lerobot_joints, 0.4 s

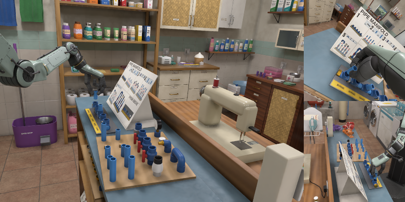R joints -16 35 69 -31 -80 52, 777 100 118, 3 -3 -100, 80 -60 4, 11, tips 20 41 148, 30 71 150, 8 71 149, -14 52 67. Torso joints 754. Camera -170 -747 500, 84 44 -32, 48 -88 6
{"j1.pos": -15.8, "j2.pos": 34.7, "j3.pos": 69.4, "j4.pos": -31.1, "j5.pos": -79.6, "j6.pos": 52.0, "grip.pos": 10, "thumb_x.pos": 19.6, "thumb_y.pos": 40.9, "thumb_z.pos": 148.1, "index_x.pos": 30.3, "index_y.pos": 71.3, "index_z.pos": 149.5, "middle_x.pos": 8.1, "middle_y.pos": 70.8, "middle_z.pos": 149.4, "ring_x.pos": -13.5, "ring_y.pos": 51.9, "ring_z.pos": 67.4, "t1.pos": 753.7}

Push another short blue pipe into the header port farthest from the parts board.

{"j1.pos": -16.0, "j2.pos": 33.7, "j3.pos": 68.4, "j4.pos": -31.7, "j5.pos": -77.5, "j6.pos": 53.5, "grip.pos": 0, "thumb_x.pos": 20.6, "thumb_y.pos": 56.6, "thumb_z.pos": 143.2, "index_x.pos": 28.6, "index_y.pos": 62.3, "index_z.pos": 146.6, "middle_x.pos": 7.8, "middle_y.pos": 63.1, "middle_z.pos": 146.3, "ring_x.pos": -13.5, "ring_y.pos": 52.0, "ring_z.pos": 67.5, "t1.pos": 753.7}
